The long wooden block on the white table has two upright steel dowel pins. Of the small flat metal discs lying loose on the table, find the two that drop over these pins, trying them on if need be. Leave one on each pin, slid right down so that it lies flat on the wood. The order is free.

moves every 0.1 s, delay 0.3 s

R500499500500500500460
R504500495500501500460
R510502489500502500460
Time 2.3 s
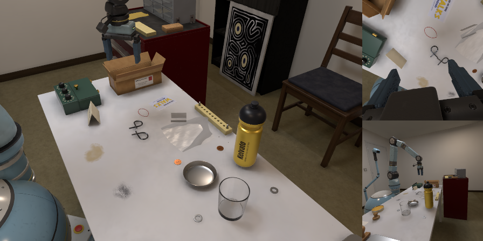C537 R445609482500600500597500478094e373482431

R519504479500504500460
R528507469500506500460
R535509462500508500500
R537510460500508500500
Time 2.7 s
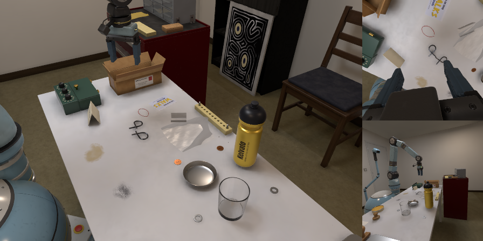C537 R449610478500600500597500475069e375483431

R538510459500509500500
R539510458500509499500
R538510459500510499500
R538510459500510500500
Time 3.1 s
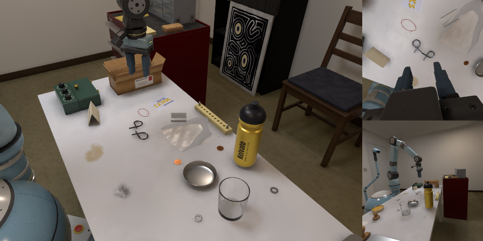C537 R465615462499600500593501463038e385486430

R538510458500510500500
R538510458500510500500
R538509459499511499500
R539510460499511499500
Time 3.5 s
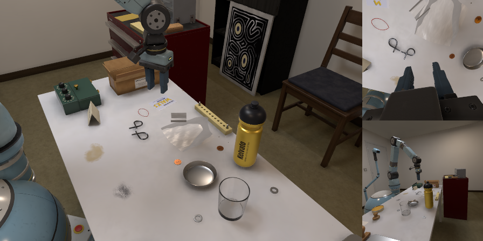C537 R481620444500600500587501450038e397490427

R539509460500510500500e532517486
R539510458500510500500
R539509458500511499500
R539510461500511499500
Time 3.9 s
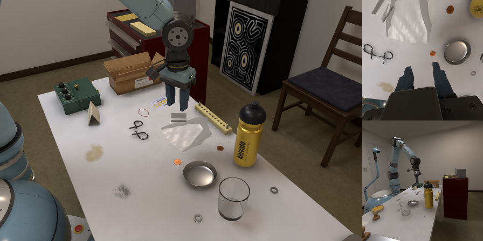C537 R495624430500600500579500439038e407495425

R539510460500511500500
R540510461500511500500
R541511461500511499500
R541512463500510499500
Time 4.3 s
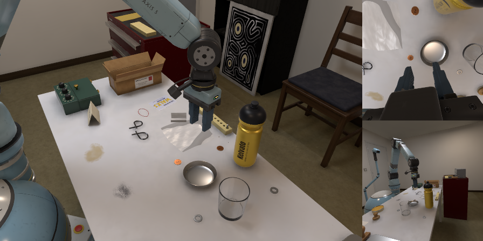C537 R514629410499600500567501426038e424506417

R542515466499510500500
R545517469499510500500
R547520477500510499500
R548522484500510499500
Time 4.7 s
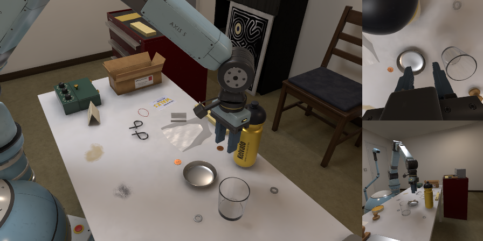C537 R532634395500600500555500416038e438519412

R548526493500509499500
R547531500500509500500
R540535504500509499500
R532540506500508499500
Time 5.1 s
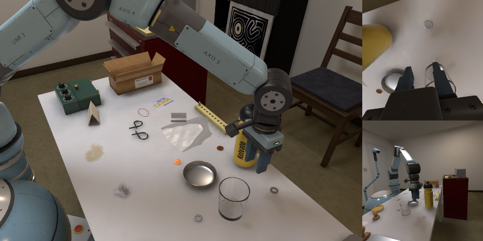C537 R552644388500600500542500409038e453539408

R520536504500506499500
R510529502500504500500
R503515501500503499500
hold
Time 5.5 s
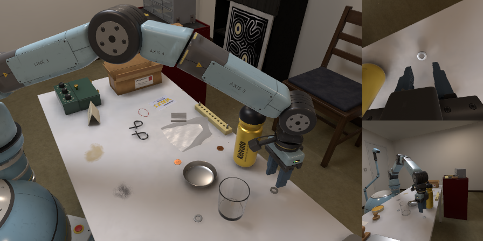C537 R565660389499600500532500405038e464561408

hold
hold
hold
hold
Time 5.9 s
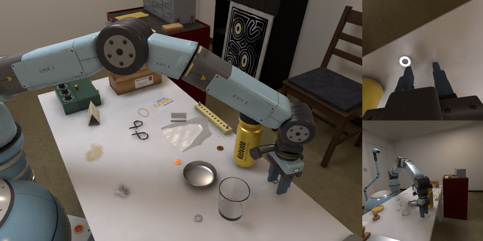C537 R566664390500600500529500404038e465564409

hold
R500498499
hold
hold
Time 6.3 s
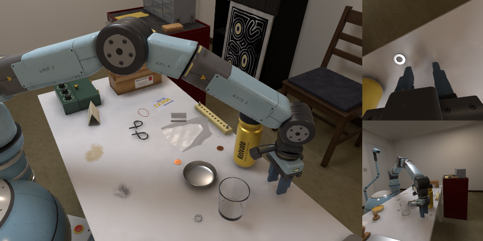C537 R566664390500600500529500404038e465564409

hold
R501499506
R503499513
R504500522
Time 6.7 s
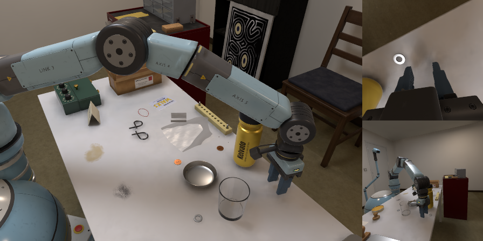C537 R566664389500600500529500404038e465564409

R505501525
R505501523
R504500516
R502499507
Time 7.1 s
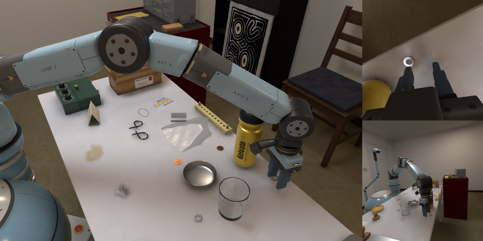C537 R568664397500600500529500404038e465565413

hold
hold
hold
R500501500
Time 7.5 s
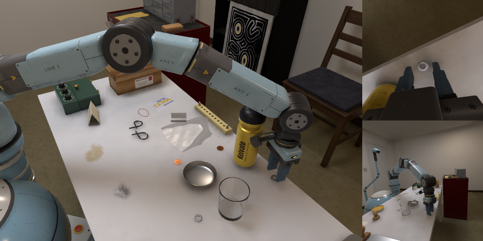C537 R569665402500600500529500404038e466566415

R500503500
R500505499
R500504499
R500504499
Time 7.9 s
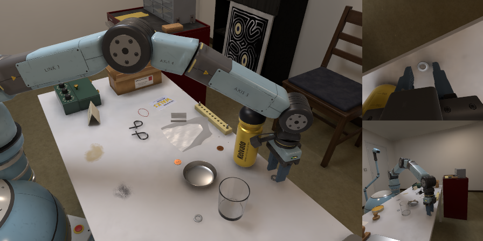C537 R569666402500600500529500404038e466567415

R500504500
R500504500
R500504500
R500503500
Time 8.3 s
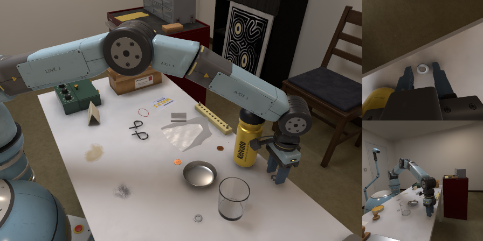C537 R569668402500600500529500404038e466568415

R500499500
hold
hold
hold
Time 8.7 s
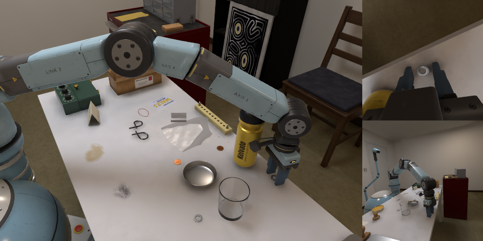C537 R569669402500600500529500404038e467569415

hold
hold
R499499499
hold
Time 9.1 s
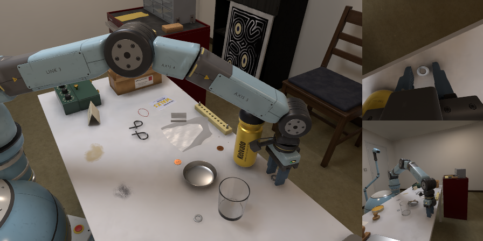C537 R569669402500600500529500404038e467569415

R500500499500500500462
R500500500
hold
hold
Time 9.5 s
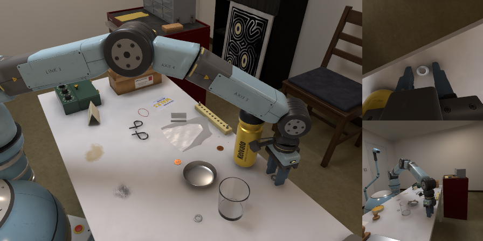C537 R569669401500600500529500404038e467569415

hold
hold
hold
hold
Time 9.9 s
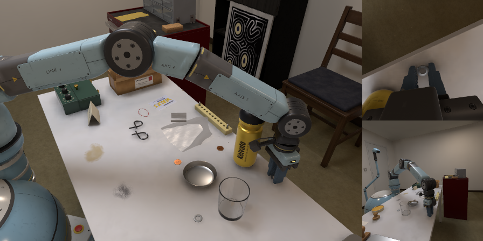C537 R569669402500600500529500404023e467569415

R499490498
R497479495
R492466486
R486461478
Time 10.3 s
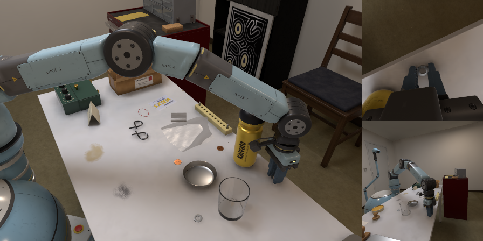C537 R569668401500600500529500404023e466568415

R477459472
R469462472
R460466477
R454469486
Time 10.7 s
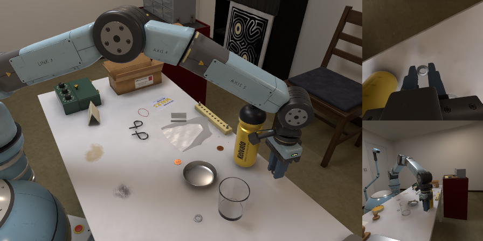C537 R563653393501600500529500404023e461554411

R450474498
R449479510
R452486524
R456492534
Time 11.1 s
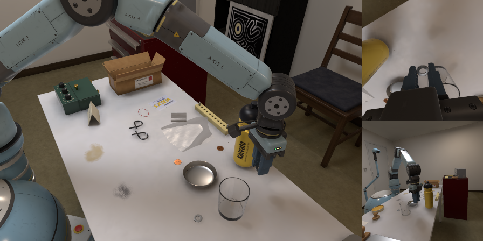C537 R545641387501600500529500404023e448531410

R463497544
R469500548
R477503552
R484505554
